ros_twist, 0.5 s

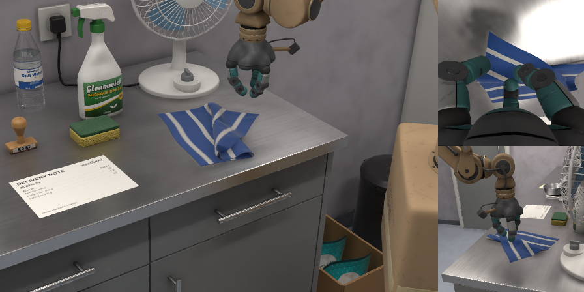R 503 -207 90, 0 1 -100, 19 98 1, 27, tips 0 -41 120, 13 8 119, -13 8 119. Camera 353 1320 770, 12 -87 -48, -99 -16 3

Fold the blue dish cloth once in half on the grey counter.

twist: {linear: {x: 0.001, y: 0.002, z: -0.042}, angular: {x: -0.01, y: -0.02, z: -0.01}}
gripper: {position: 0.025}
thumb: {thumb_x: 0.000, thumb_y: -0.008, thumb_z: -0.001}
index: {index_x: -0.005, index_y: -0.003, index_z: -0.002}
middle: {middle_x: 0.005, middle_y: -0.003, middle_z: -0.002}
